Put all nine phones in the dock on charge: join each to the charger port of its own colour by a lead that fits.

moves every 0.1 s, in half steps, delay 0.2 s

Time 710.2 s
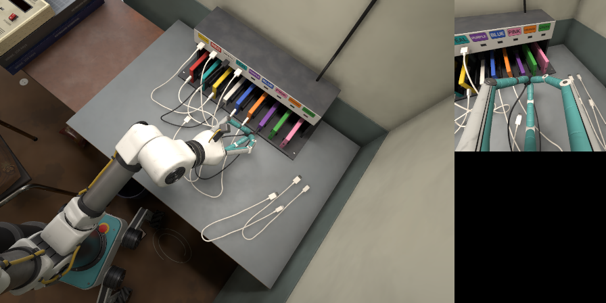C571 R529680326566556550526545415005t500490698i506504698m493505698e412674244

R488480560545474505500
R491484561545474505500
R496488564545474505500
R500494565543474506500
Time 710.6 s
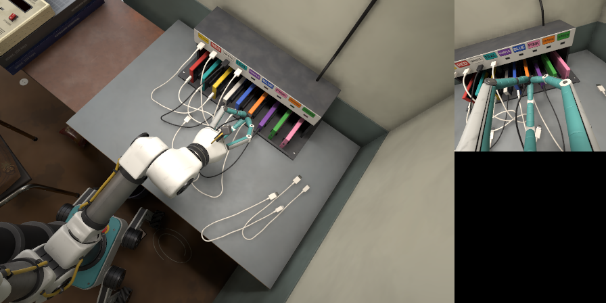C571 R527676338556543571536564433005t500490698i506504698m493505698e415675237

R505500567543474506500e584500444
R509504566543476506500e598494442
R513508559539478505500t499507498i494496498m508493496e606490444
R517508549535482504500i492495497m510492496e607484452
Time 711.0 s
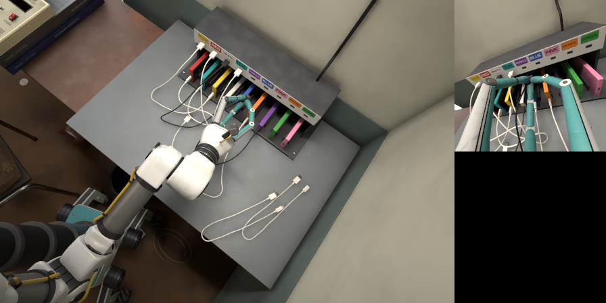C571 R527674348545528585542578452005t500490698i506504698m493505698e423675232

R517508537526486503500i494496498m508493496e597482461
R512506528520490503500t499506498i496498498m507494497e582482467
R509504516513492502500e562486476
R503502512e545488483
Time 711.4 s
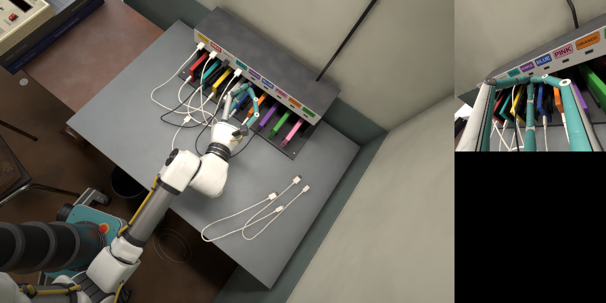C571 R529675357536511593544586473004t500489699i506503698m493504698e441673223

Re530492489
hold
hold
R498496499
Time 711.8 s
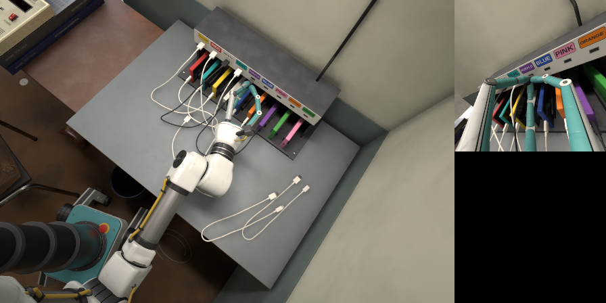C571 R530676359534508594544587477005t500489699i506504698m493505698e445671221

hold
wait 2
R500496500501496502500i495497498m507493496
R501496502499494504500t499507497m508493496
R505496503499492504500
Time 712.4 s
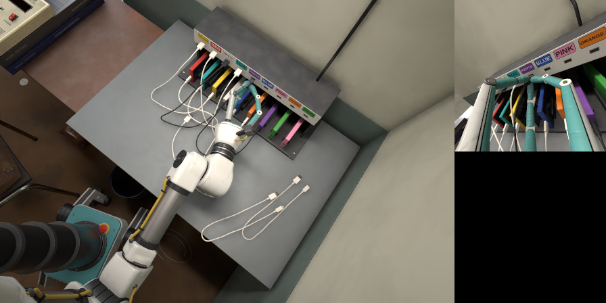C571 R530676359533508594544587477005t500489699i506504698m493505698e446671221

R505496503499492502500
hold
R501496502500496500500
R499496502
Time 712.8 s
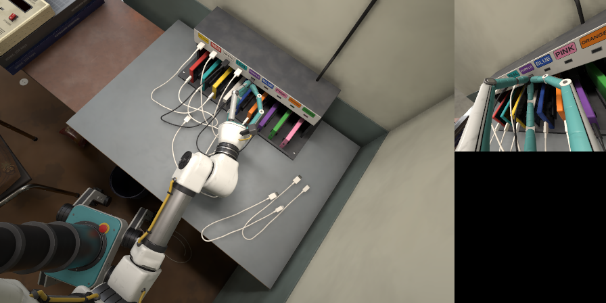C571 R531676359529510595543588478004t500490698i506504698m493505698e452669218

R499496502
R499496502
hold
hold
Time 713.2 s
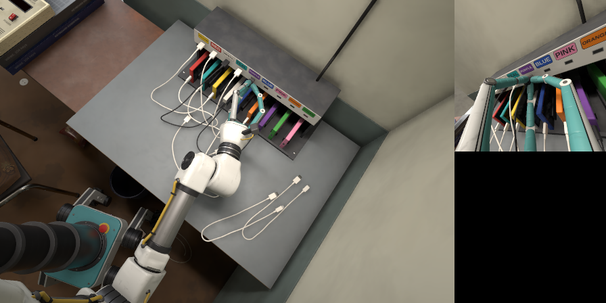C571 R531676360528510595543588478004t500490698i506504698m493505698e454668218

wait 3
R498496501
hold
R499496502
hold
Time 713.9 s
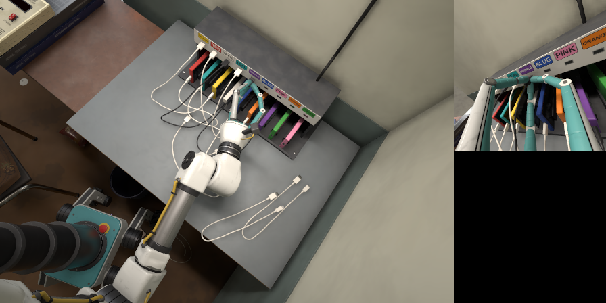C571 R531676360528509595543588479004t500490698i506504698m493505698e454668218

R499496502501500502500
Rt499508498i494497498m509491496
Rt499509497i492496497m511490495
Rt499510497i491495496m512489494
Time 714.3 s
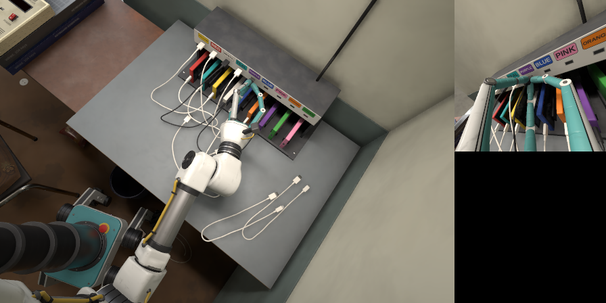C571 R532676360528510595542588479004t500490698i506504698m493505698e454668218

hold
Rt499510497
Rt499510497i492495497
hold
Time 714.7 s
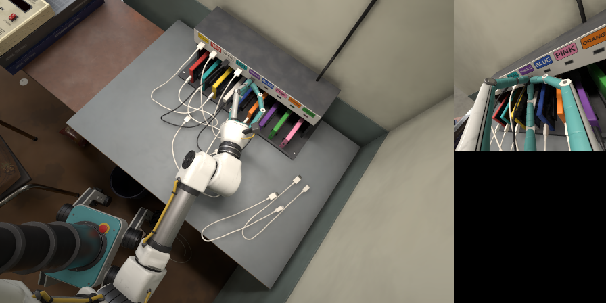C571 R532676360528510595542588479003t500490698i505503697m493504698e454668218

hold
R499498502t499512496i490494496m514488493
Rt499512496
R501498504t499512496
Rt499512496i490494496
R501496504
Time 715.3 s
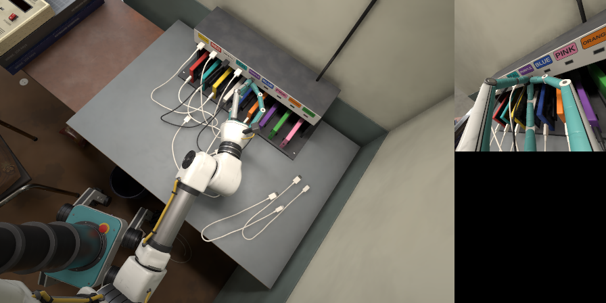C571 R532676360528510595542588479003t500490698i505503697m493504698e454668218

R501496504
hold
hold
Rt499513495m515487492
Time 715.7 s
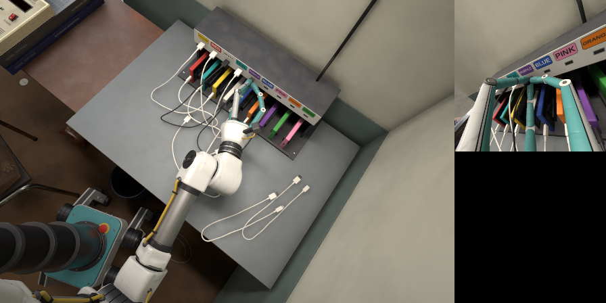C571 R532676361528509596542588479003t500490698i505503697m493504698e455668218

hold
hold
R499498504t499513495i489494496m516487492
R502498506t499514495m516486492
R502500506t499514495
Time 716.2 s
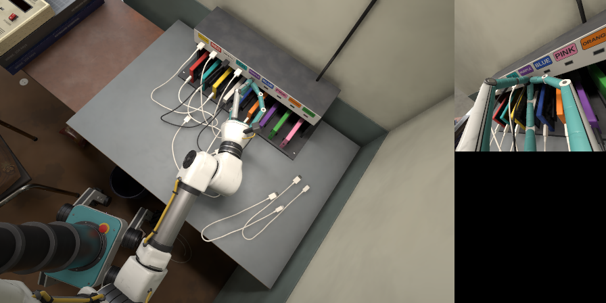C571 R532675361528510596542588479003t500490698i505503697m493504698e455668218

R502500508t499514495i489493495m516487492
R502500508
Rt499513495
R502498508
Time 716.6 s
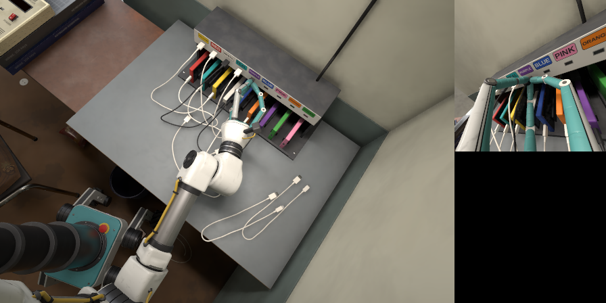C571 R532676361528509596542588479002t500490698i505503697m493504698e455668219

hold
Rt499513495i490494496m517486491
hold
Rt499513496
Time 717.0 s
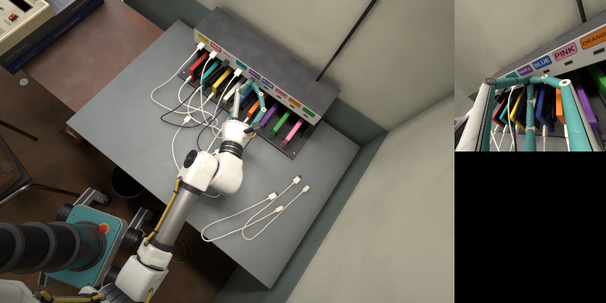C571 R532676361528509596542588479002t500490697i505503697m493504698e456668219

Rt499513496m516487492
hold
Rt499514495i491494496m517486491
hold
Rt499514495
Rt499515495i490494496m518485491
Rt499515495i489493496
R502496508499500498500t499515494m518485490
R503496510499500496500t499515495
Rt499515495
R503498510t499514495m517485491
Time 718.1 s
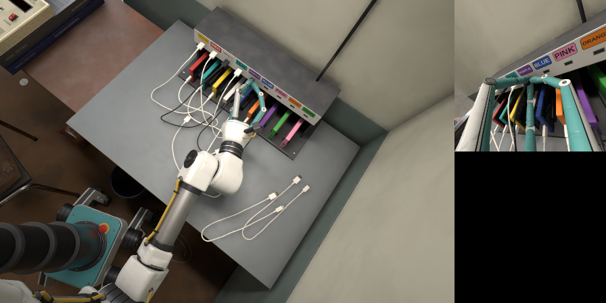C571 R532676361528510596542588479002t500490697i505503697m493504698e456668219

Rt499514495
Rt499514495
Rt499514495
Rt499514495
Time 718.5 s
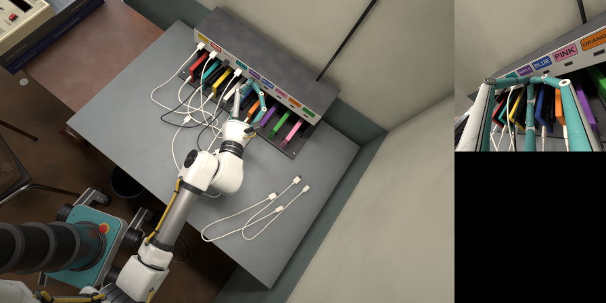C571 R533676361528510596543587479002t500490698i505502697m493504697e456668219

Rt499514495
Rt499514495
Rt499514495
Rt499514495i490494496
Rt499514495
Rt499514495
R503496510t499514495
R503496512t499514495
Rt499514495
Rt499514495
R500496508t499514495
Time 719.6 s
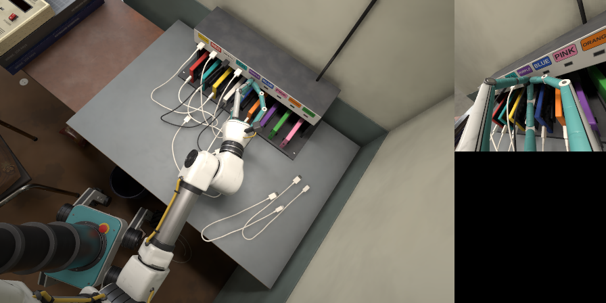C571 R533676361528510596543587479002t500490698i505502697m493504697e456668219

R499496504t499514495
R497496503t499514495
R496496501t499515495m517484491
R496496499t499515495
Rt499515495
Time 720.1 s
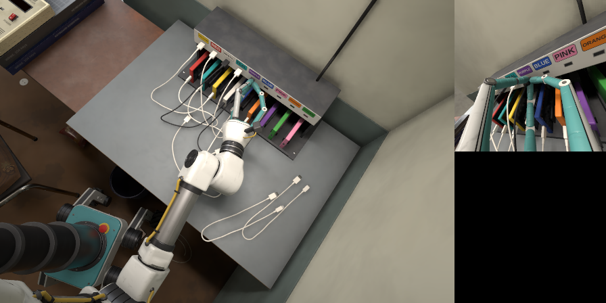C571 R533676361528510595543587478002t500490698i504502697m494504698e456668219

Rt499516494
Rt499516494
Rt499515494
Rt499515494
Rt499513496i493496497m514485492
Rt499510497i496498498m511487494
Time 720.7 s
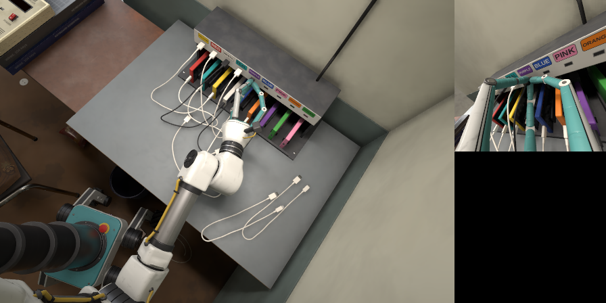C571 R533676361528510595543587478003t500490698i505503697m493504698e455668219

Rt499511496i495497498m512486493
Rt499514495i492495497m514485492
Rt499511496i496497498m511487493
Rt499513496i493496498m513485493
Rt499510497i494497498m511488495
Rt500503499i498499499m504496498
Rt500499500i501500500m499500500
Rt500499500i501501500m499500500
Rt500498500i502501500m499501500
hold
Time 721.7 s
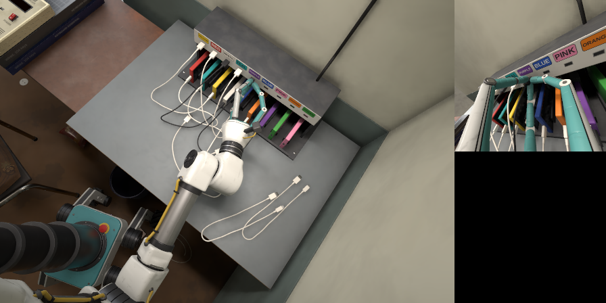C571 R533676361528510595543587478006t500488698i506503698m491505698e455668219

hold
Rt500501500
hold
hold
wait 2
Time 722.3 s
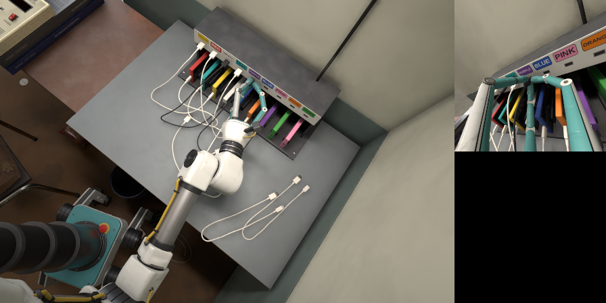C571 R533676361528510595543587478008t500488698i507504698m491506698e455668219

Rt500498500i503501500m497501500
hold
Ri502501500
Rt500498500i504503501m497501500
Rt500497501i505503502m497502501
Rt500497501i505503501m497502501
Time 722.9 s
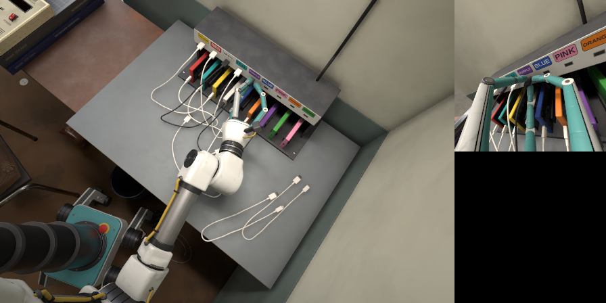C571 R533676361528510595543587478013t500486698i510505698m488507698e455668219

R497496497t500497501i503502501
R496496495
R493496490m499500500
R489498484
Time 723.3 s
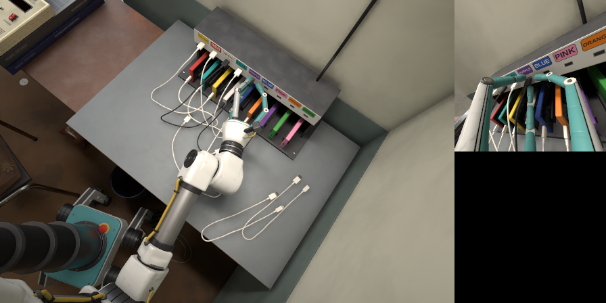C571 R533676361528510595543587478022t500482699i515509699m485509699e455668219

R484498482498502492500
R482496480492504479500
R478494483486506467500
R480494487484506459500
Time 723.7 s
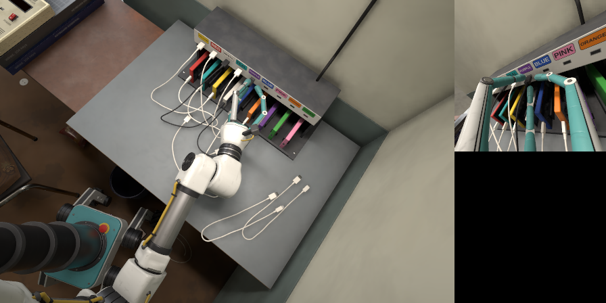C571 R531676358529510595546585477023t500482699i516509700m484509699e453669217

R483496492483508455500
R487494498483508455500
R490496501483508455500
R490496503483508455500
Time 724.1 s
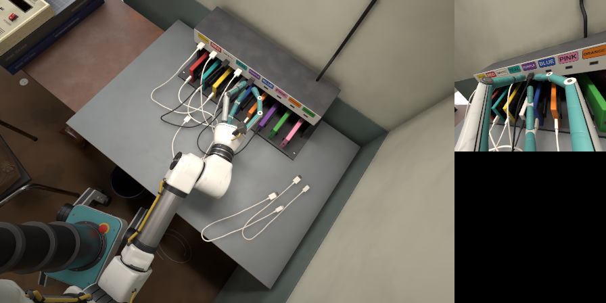C571 R529676357535512593563570467023t500482699i516509700m484509699e444671219

R490496503483508455500
R490496503483508455500
R490496503483508455500
R488498503483508455500
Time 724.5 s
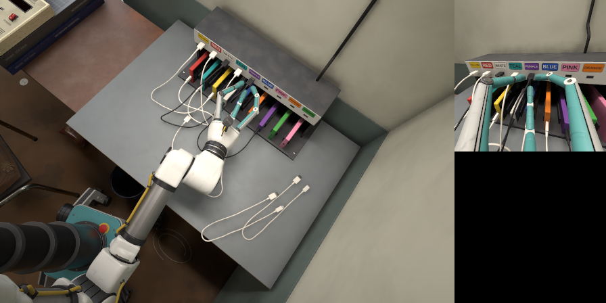C571 R528675357542512590576549458023t500482699i516509700m484509699e437673224

R490498503481508456500
R490498503481508456500
R491496505483508455500
R491498505483506455500
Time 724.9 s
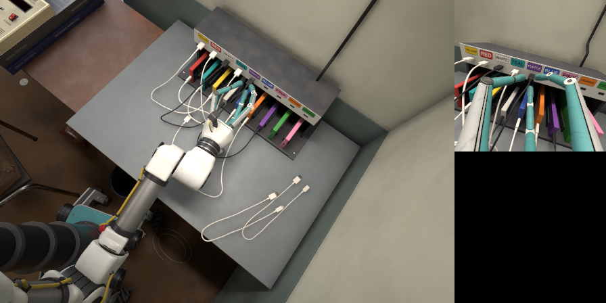C571 R528676358549510587583524450023t500482699i516509700m484509699e430675228

R490498503485506463500
R494498500491504476500
R496496499
hold
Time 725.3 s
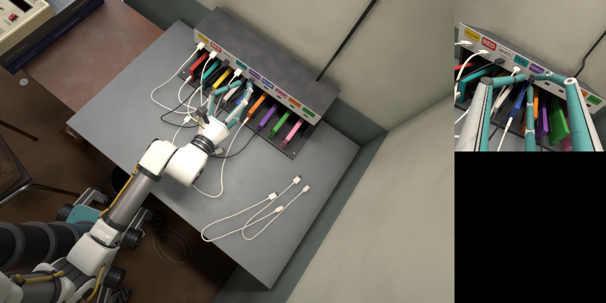C571 R527675358553507584584502446023t500482699i516509700m484509699e425675232

hold
R498498499
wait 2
R499500498t500502499i497498499m503499499
R499502498t500510497i487493496m512493496
Rt500502499i497498499m503498499
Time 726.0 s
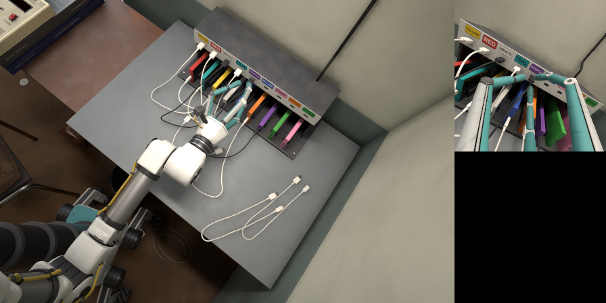C571 R527675358554507584584500446023t500482699i516509700m484509699e424675232

R499502496t500509498i488493496m511493496
Rt500496502i506503502m495503502
hold
Ri508505503m493505503
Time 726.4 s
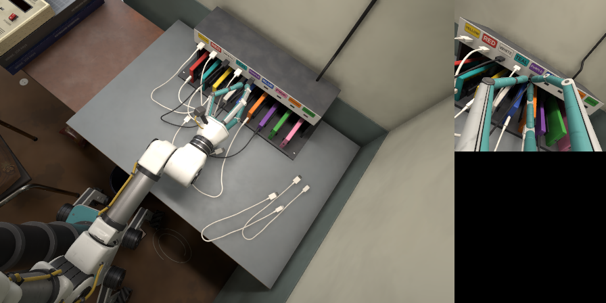C571 R527676358554507584584500446003t500490697i506503697m493503697e425675232

R498496499t500504500i498499501m502499501
Rt500504500i496498500
Rt500504500i495498500
Rt500502500i496498499m504498499
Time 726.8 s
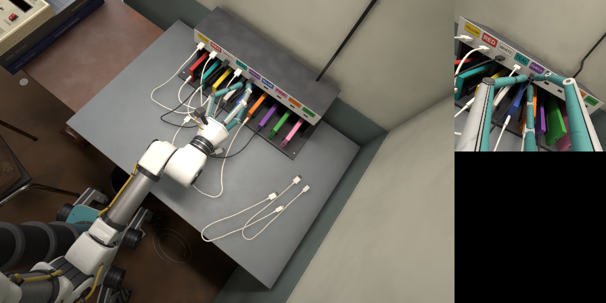C571 R527676358554507584584500446016t500486699i513507700m487508700e425675232

Rt500510497i487493495m513493495
Rt500502499i497498499m503498499
Rt500505499i493496498m507496498
hold
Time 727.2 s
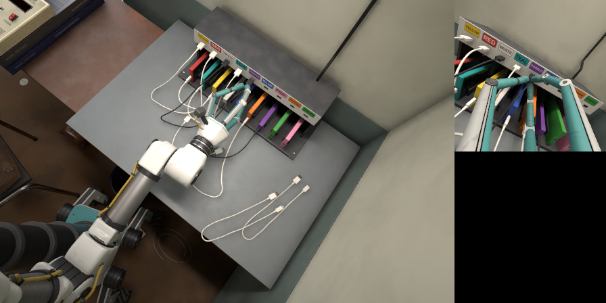C571 R528676358554507584584500446001t500493698i506503698m494503698e425675232

hold
Rt500506498i492496497
R498496501m508496497
R501496502
R501494504t500504499i494497498m506497498
R503494503t500503499i495497498m504498498
R506494505t500502499i497498499m503498499
R509492508i498499499m502499499
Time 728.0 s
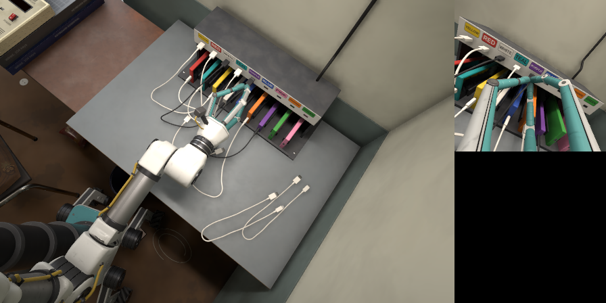C571 R528676358554507584584500446001t500493699i505503699m494503699e425675232

R509492510t500501500i498499500m502499500
R510492512t500504499i495498498m505498498
R510494512t500510497i488493495m513493495
R508494512t500511496i488493496m515492494
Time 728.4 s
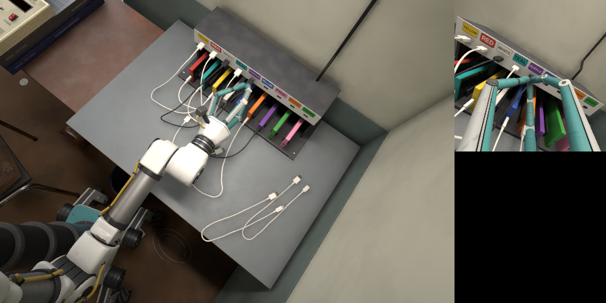C571 R529676358554507584584500446001t500492699i504502697m492504699e426675232

R508494512t500512495i488493495m517492493
R510492514t500513495i487492495m518491492
R510492514t500514494i486492494m519490491
R510492514t500515494i485491494m521490491
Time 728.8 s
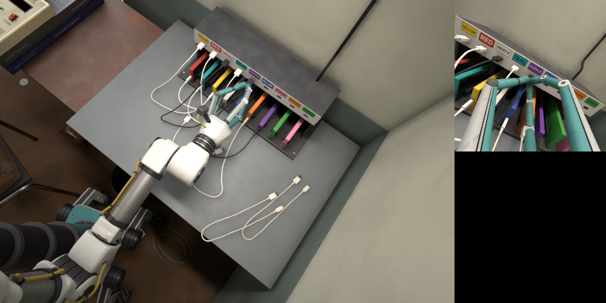C571 R529676359554507584584500446000t500492699i502501696m492503699e427675233

R510494512t500517494i484490493m522489490
R510494514t500518493i482490492m524489489
Rt500519493i481489492m525488489
R510494514t500520492i480488491m526487488
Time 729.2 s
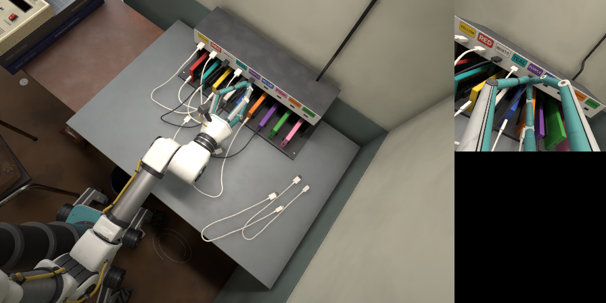C571 R530676359553507584584500446000t500492699i502501696m492503699e427675234

Rt500521492i479488490m527486487
R510494514t500522491i477487489m529486486
Rt500523490i476486488m530485485
Rt500524490i475486487m531484484
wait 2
R504494507t500523490i476486488m530485485
R498496501t500522491i478487489m529486486
R494496495t500521492m528486487
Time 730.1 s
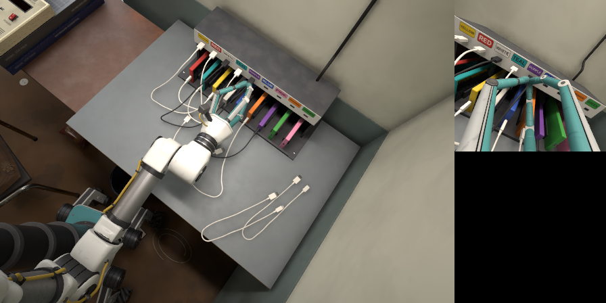C571 R530675360553507584585500447000t500492698i502501696m492502699e428675233

R490498493i479488490m527487487
R489498491t500520492i480488490
Rt500518493i482490492m524488489
Rt500519492i480488490m526487487
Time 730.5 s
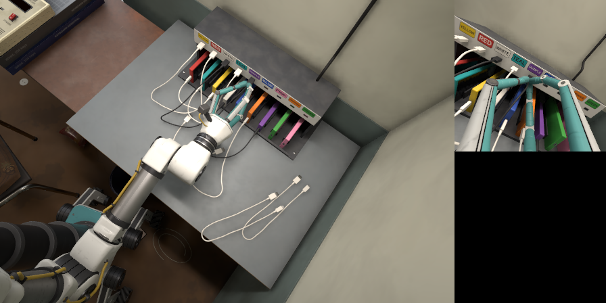C571 R529675359553507584584500446000t500492699i502502697m492503699e427675233

Rt500517493m526487487
R494498493
hold
hold
Rt500513495i484489492m523489489
